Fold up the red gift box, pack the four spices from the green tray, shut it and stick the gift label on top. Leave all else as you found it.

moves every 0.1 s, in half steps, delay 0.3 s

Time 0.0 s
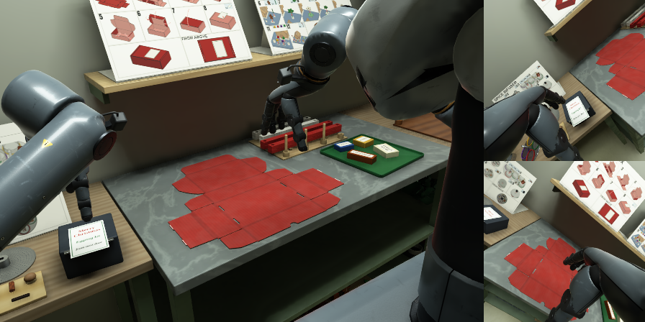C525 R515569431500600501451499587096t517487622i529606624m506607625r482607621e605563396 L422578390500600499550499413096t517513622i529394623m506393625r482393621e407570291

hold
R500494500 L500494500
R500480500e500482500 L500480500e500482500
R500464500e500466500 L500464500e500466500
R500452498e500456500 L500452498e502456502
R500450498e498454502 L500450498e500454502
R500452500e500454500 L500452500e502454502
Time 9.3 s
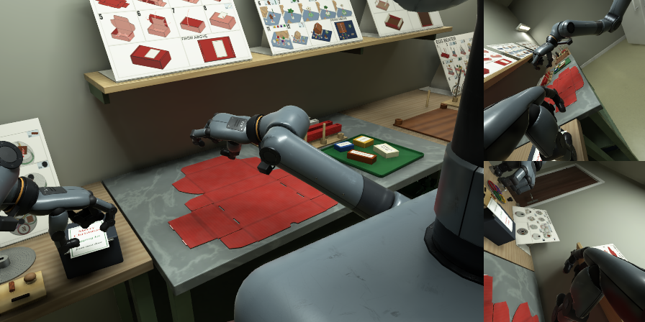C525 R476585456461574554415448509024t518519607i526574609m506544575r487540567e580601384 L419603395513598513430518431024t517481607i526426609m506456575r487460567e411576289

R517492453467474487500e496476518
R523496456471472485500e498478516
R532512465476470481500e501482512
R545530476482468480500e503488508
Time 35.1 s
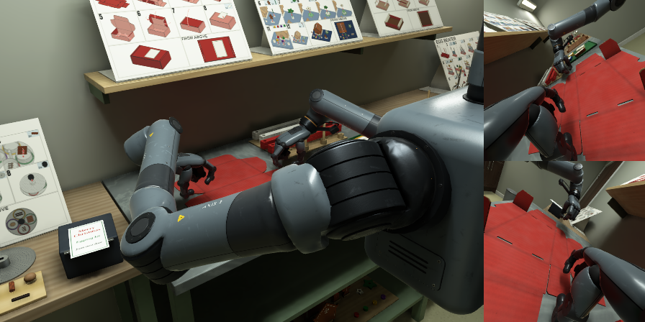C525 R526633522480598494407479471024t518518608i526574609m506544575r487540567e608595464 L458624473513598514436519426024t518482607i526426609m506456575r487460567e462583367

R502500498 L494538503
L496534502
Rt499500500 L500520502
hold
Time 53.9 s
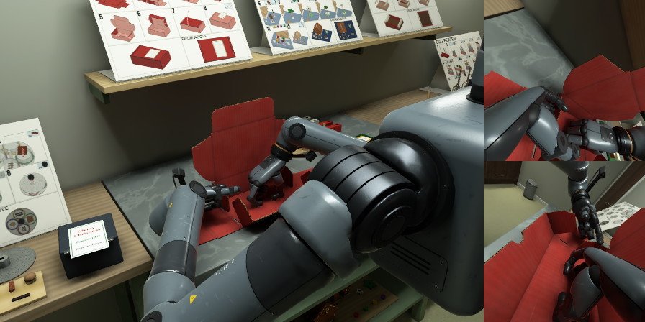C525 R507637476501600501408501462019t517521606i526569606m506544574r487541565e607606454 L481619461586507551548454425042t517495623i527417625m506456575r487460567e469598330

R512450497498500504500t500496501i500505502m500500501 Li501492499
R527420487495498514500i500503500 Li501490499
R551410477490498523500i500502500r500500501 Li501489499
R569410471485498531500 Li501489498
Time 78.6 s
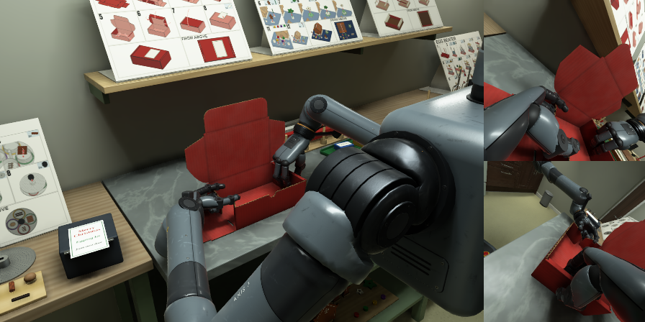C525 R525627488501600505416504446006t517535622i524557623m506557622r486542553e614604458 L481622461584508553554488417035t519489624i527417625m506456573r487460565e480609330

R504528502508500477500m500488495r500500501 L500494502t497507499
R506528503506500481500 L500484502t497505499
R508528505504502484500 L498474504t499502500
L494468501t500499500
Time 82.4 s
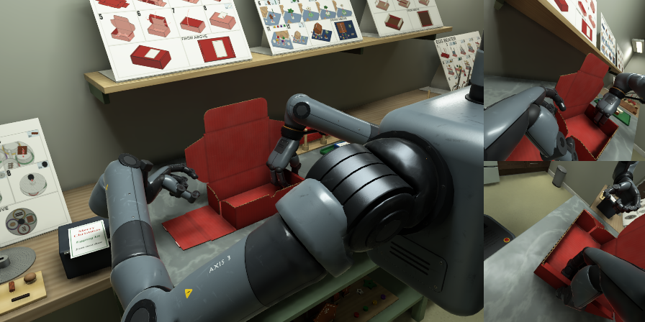C525 R525628487523596516419528449004t516535622i524555623m506556621r486543556e609600461 L461609448583553517515508401028t517485609i527423610m506456575r487460567e465594338

L483524492510530541500m500500501r500500501
L490538497514530540500t500501500i500504498
L494546499516532540500t500492498i499511496m500500497r500500497
L494548499518532540500t500499500i500501500m500500499r500500499e500500500
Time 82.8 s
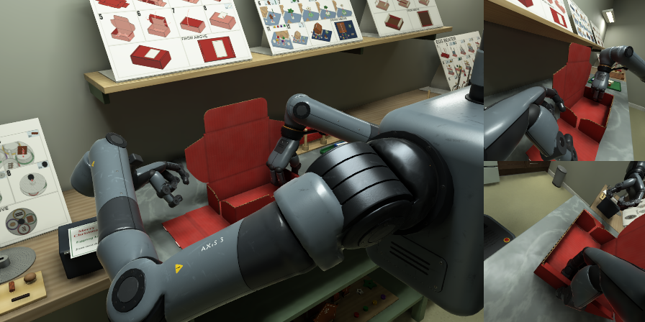C525 R525628487523596516419528449004t516535622i524555623m506556621r486543556e609600461 L455611444565576502488513402026t517483608i527425610m506456575r487460567e462589343

L494546497518530540500i500497501
L494546497518530540500m500500501r500500501
L494548495518530540500m500500501
L494548495518530538500
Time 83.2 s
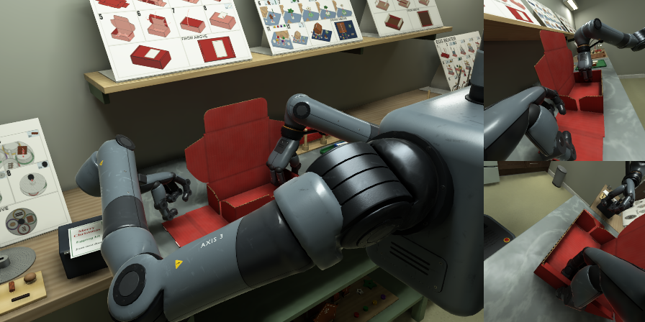C525 R525628487523596516419528449004t516535622i524555623m506556621r486543556e609600461 L452622442536593502457519412022t517481608i526427609m506456574r487460566e462589344

L496546498515524532500
L498546500510518523500
L500540504505510513500
L499534506
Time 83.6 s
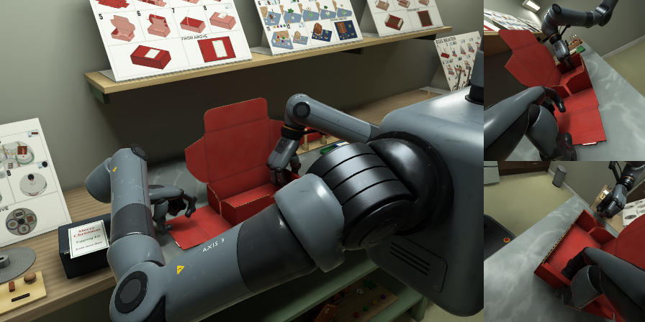C525 R525628487523596516419528449004t516535622i524555623m506556621r486543556e609600461 L451631441514599509437516424024t517481608i526426609m506456575r487460566e463592341

L500522504
hold
hold
L503506506502498496500
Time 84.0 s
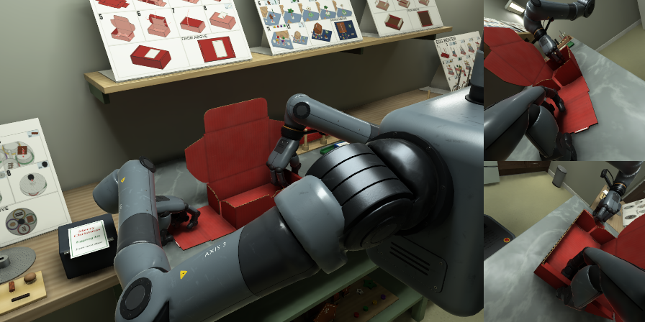C525 R525628487523596516419528449004t516535622i524555623m506556621r486543556e609600461 L451637441509599511433514427024t517481607i526426609m506456575r487460566e464593341

L507504511505498494500
L511504513
L513504513
hold
hold
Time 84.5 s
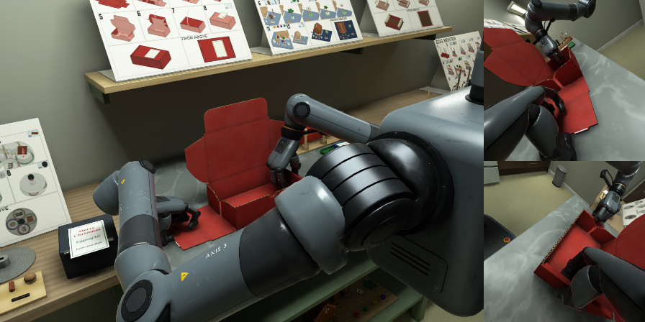C525 R525628487523596516419528449004t516535622i524555623m506556621r486543556e609600461 L451637441511599513434516427024t517482608i526426609m506456575r487460566e465594341

Lt501498499
R509530507 L509508511
L509506511t502497499
L509502511
L509496511t502496499
L509490511
R510530505 L509484509t502495498
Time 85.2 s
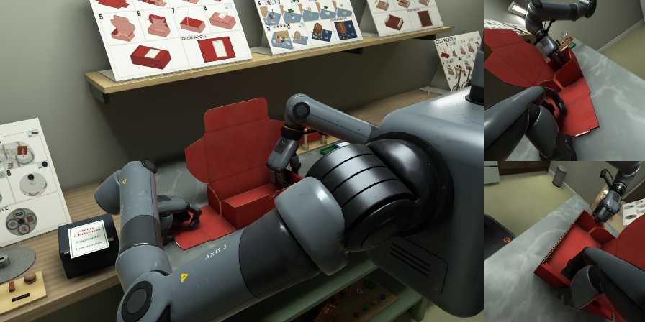C525 R525628487523596516419528449004t516534623i524555622m506556621r486543556e609600461 L452637442510599512434516427026t516484608i526426609m506456575r487460566e465594341

L511480511t502494498
L513478513500500498500
L515474516t502493497
L518472516
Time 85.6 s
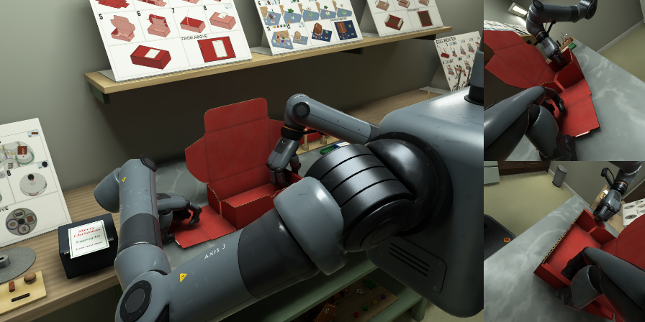C525 R525628487523596516419528449004t516534623i524555622m506556621r486543556e609600461 L452634442511599513434517427027t517484608i526426609m506456575r487460566e464593341

L524470519t502493498
L528472521
L528478523
L524486521
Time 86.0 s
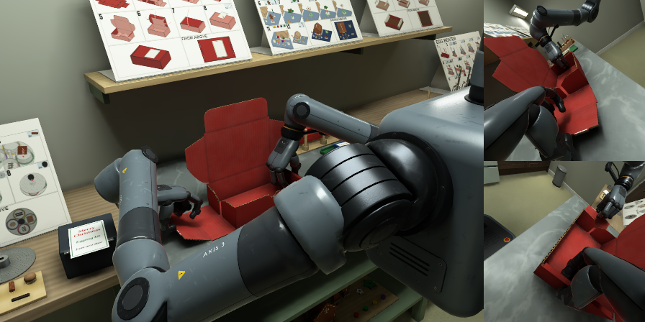C525 R525628487523596516419528449004t516534623i524555622m506556621r486543556e609600461 L454628443511599513434517427024t517481606i526426609m506456575r487460566e463592341

L517494514t501497500
Lt501498501
Lt501499502
hold
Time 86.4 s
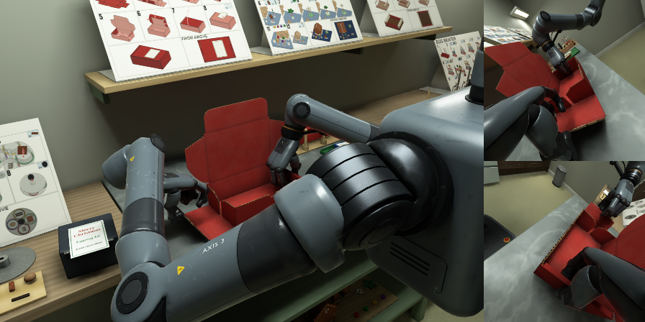C525 R525628487523596516419528449004t516534622i524555622m506556621r486543556e609600461 L459623446511599513433517427022t518479606i526426609m506456575r487460566e463591343

L500504504t500500502
L486504497
L471508485t500500501
L464524480t500500501
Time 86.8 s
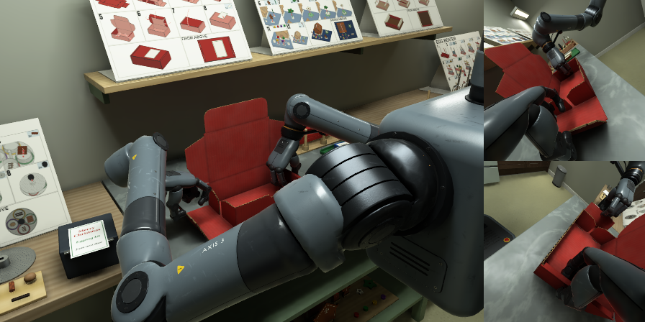C525 R525628487523596516419528449004t516534623i524555622m506556621r486543556e609600461 L459623446511599513433517427022t518479607i526426609m506456575r487460566e463591343

L464542482
L475554491t500501500
L490556501
L507542511t500501499
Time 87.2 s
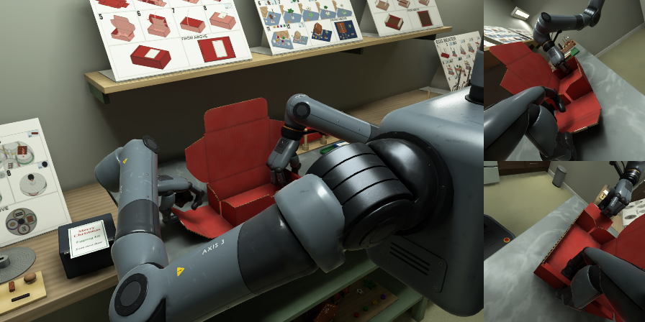C525 R525628487523596516419528449004t516534622i524555622m506556621r486543556e609600461 L453626442512598513434517427023t518480608i526426609m506456575r487460566e463592341

L520526518
L530508523
L532492525e500498504
L532470525
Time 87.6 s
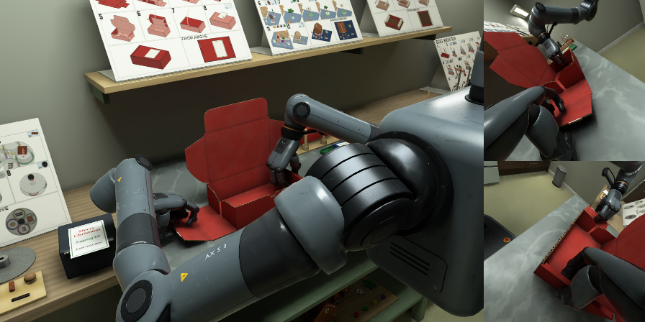C525 R525628487523596516419528449004t516534623i524555622m506556621r486543556e609600461 L452636442512598513434518427024t518481608i526426609m506456575r487460566e465595342

L530454523
L532444523
L534442525
L537442530
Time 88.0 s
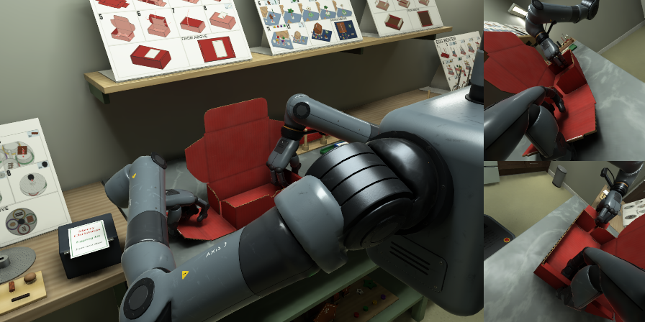C525 R525628487523596516419528449004t516534623i524555622m506556621r486543556e609600461 L460631447511598513434517427024t518482608i526426609m506456575r487460566e464594343

L541446530
L545450535t499500500
L547458535
L549468537498500500500t500499499
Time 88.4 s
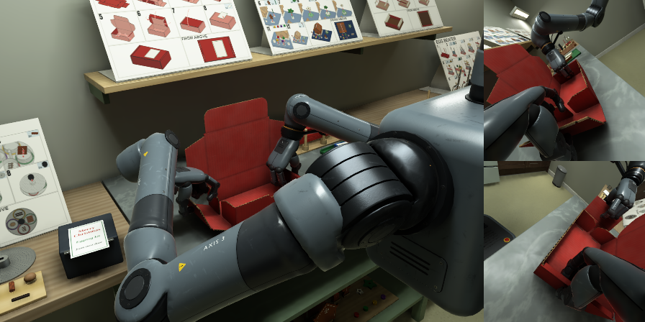C525 R525628487523596516419528449004t516534623i524555622m506556621r486543556e609600461 L466619451511598513434517427024t518482608i526426609m506456575r487460566e463591346

L550478539498500502500
L549488537498500502500
L549496537496500502500t501497498
L547510537494498503500
